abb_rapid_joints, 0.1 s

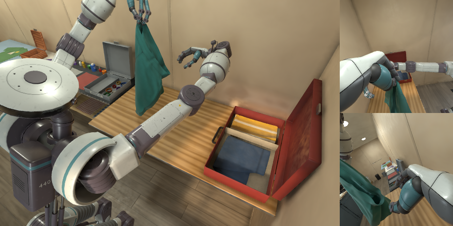R joints 119 18 -68 24 141 -101 -16, 881 -114 443, -68 53 -50, 57 81 9, 61, tips 21 17 153, 30 99 155, 5 99 154. L joints 137 24 -61 58 135 -100 -13, 690 38 725, -39 -23 -89, -17 97 -18, 0, tips 11 -59 148, 28 -62 152, 4 -73 156. Torso joints 437. Base. Camera -77 -621 1006, 62 41 -67, 51 -86 -4
T_ROB_R: MoveAbsJ [118.5,18.3,-68.1,24.2,141.0,-100.8,-16.4], vmax, fine, tool0;
T_ROB_R: g_MoveTo 61.1;
T_ROB_R: Set_thumb [21.0,17.3,153.0];
T_ROB_R: Set_index [29.8,98.7,154.5];
T_ROB_R: Set_middle [5.4,98.8,154.4];
T_ROB_L: MoveAbsJ [136.8,24.2,-60.6,58.4,134.9,-99.5,-13.1], vmax, fine, tool0;
T_ROB_L: g_MoveTo 0.0;
T_ROB_L: Set_thumb [10.7,-58.6,148.5];
T_ROB_L: Set_index [27.7,-61.8,152.5];
T_ROB_L: Set_middle [4.0,-73.5,155.6];
Set_torso [437.1];
Set_base [0.0,0.0,0.0];

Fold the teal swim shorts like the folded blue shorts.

T_ROB_R: MoveAbsJ [117.4,20.8,-67.6,30.1,141.3,-98.4,-14.3], vmax, fine, tool0;
T_ROB_R: g_MoveTo 63.2;
T_ROB_R: Set_thumb [21.1,16.7,153.0];
T_ROB_R: Set_index [29.8,99.7,154.5];
T_ROB_R: Set_middle [5.4,99.4,154.4];
T_ROB_L: MoveAbsJ [136.9,24.1,-60.6,58.4,134.9,-99.5,-13.1], vmax, fine, tool0;
T_ROB_L: Set_thumb [24.9,-83.9,136.9];
T_ROB_L: Set_index [29.0,-44.9,143.7];
T_ROB_L: Set_middle [6.2,-57.7,148.1];
Set_base [0.0,-0.1,0.0];
